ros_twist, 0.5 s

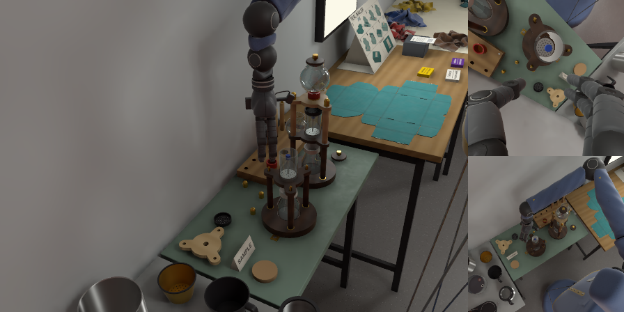R 663 43 241, -5 10 -99, -54 83 11, 76, tips 0 -50 177, 15 48 178, -15 48 178. Base. Camera 164 998 946, 44 -70 -56, -87 -50 -7

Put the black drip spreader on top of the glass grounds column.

twist: {linear: {x: 0.121, y: 0.070, z: -0.122}, angular: {x: -0.07, y: -0.08, z: 0.64}}
gripper: {position: 0.076}
thumb: {thumb_x: 0.000, thumb_y: 0.000, thumb_z: 0.000}
index: {index_x: 0.000, index_y: 0.000, index_z: 0.000}
middle: {middle_x: 0.000, middle_y: 0.000, middle_z: 0.000}
cmd_vel: {linear: {x: 0.000, y: 0.000}, angular: {z: 0.000}}
